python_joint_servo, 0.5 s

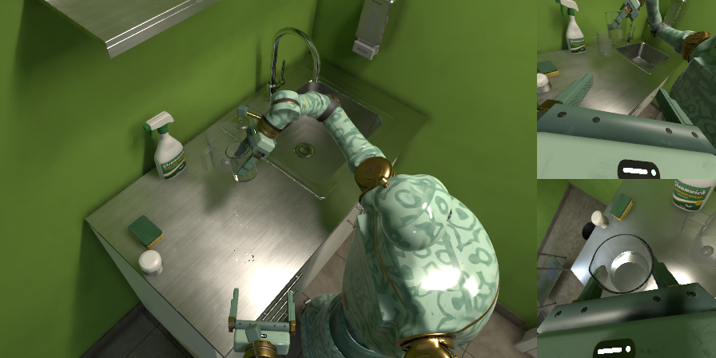R joints 69 76 -22 126 -122 105 12, 459 -323 1146, 59 27 -76, 10 -96 -26, 72. L joints 63 42 -32 117 -82 77 -57, 421 65 1150, -11 -96 -26, -99 11 -1, 110. Torso joints 279. Camera 475 347 1999, -9 -58 -81, -100 8 5
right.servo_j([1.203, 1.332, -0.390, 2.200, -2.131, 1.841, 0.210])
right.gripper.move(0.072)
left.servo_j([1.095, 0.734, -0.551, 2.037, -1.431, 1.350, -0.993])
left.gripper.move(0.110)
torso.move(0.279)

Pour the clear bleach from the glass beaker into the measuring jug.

right.servo_j([1.107, 1.500, -0.384, 2.119, -2.159, 1.827, 0.361])
right.gripper.move(0.062)
left.servo_j([1.095, 0.734, -0.551, 2.038, -1.432, 1.349, -0.992])
